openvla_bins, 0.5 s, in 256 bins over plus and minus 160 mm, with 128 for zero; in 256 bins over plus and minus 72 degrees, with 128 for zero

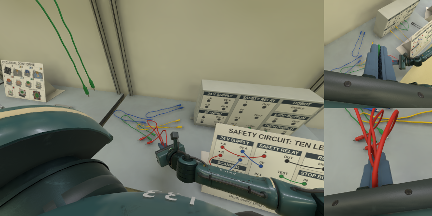R -3 175 556, -38 -6 92, 89 -28 35, 4. L -281 -288 250, 75 16 64, 45 58 -68, 3. Base. Head 37 40. Camera 585, 0 -77 -64

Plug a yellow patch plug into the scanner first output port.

127 131 124 134 124 103 1 152 128 135 127 126 128 1 128 128 128 128 128
